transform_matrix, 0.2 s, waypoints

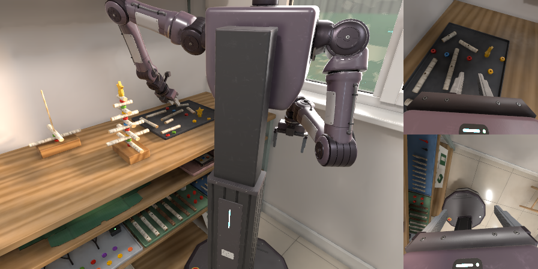R 308 -105 23, 0 0 -100, 0 -100 0, 110. L 352 512 123, 67 -7 -74, -10 -99 0, 32. Base. Camera -751 -184 611, 80 39 -47, 43 -90 -1
right matrix: 1.000 0.000 -0.002 0.308 0.000 -1.000 -0.002 -0.105 -0.002 0.002 -1.000 0.023; gripper: 0.110
left matrix: 0.739 -0.104 0.666 0.352 -0.079 -0.995 -0.067 0.512 0.669 -0.003 -0.743 0.123; gripper: 0.032
base: 0.000 0.000 0.000

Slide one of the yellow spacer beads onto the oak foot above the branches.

right matrix: 1.000 0.000 -0.001 0.307 0.000 -1.000 -0.001 -0.105 -0.001 0.001 -1.000 0.023
left matrix: 0.736 -0.119 0.667 0.378 -0.091 -0.993 -0.078 0.477 0.671 -0.003 -0.741 0.094
